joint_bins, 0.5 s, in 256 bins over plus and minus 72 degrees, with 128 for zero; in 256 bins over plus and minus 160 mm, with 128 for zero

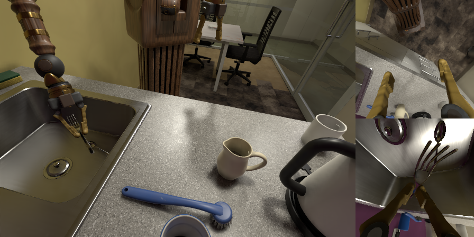R joints 115 66 10 88 -144 3 70, 467 -530 893, 56 9 -83, -15 99 0, 6. L joints 114 13 73 102 110 75 -97, 404 1 1119, 0 0 -100, 0 100 0, 100. Torso joints 514. Camera 952 -508 1309, -62 46 -64, 53 84 8

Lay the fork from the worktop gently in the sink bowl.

67 117 168 89 145 151 107 0 128 128 128 128 128 128 128 255 128
